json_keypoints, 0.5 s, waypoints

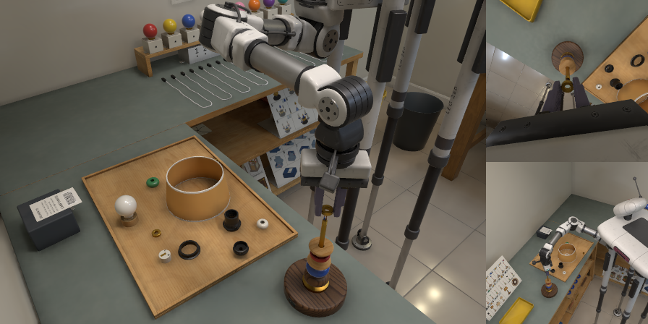R 367 539 258, 0 1 -100, 97 -23 0, 23. Base. Camera 580 1016 762, -10 -78 -61, -99 14 -3
{"arm": {"points": [366.7, 538.6, 378.4, 345.7, 544.3, 258.4, 387.6, 534.5, 258.3]}, "base": [0.0, 0.0, 0.000]}

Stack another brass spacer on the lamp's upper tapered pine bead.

{"arm": {"points": [365.7, 534.7, 343.4, 348.9, 545.3, 223.5, 385.9, 536.7, 223.6]}, "base": [-0.2, 0.1, 0.000]}
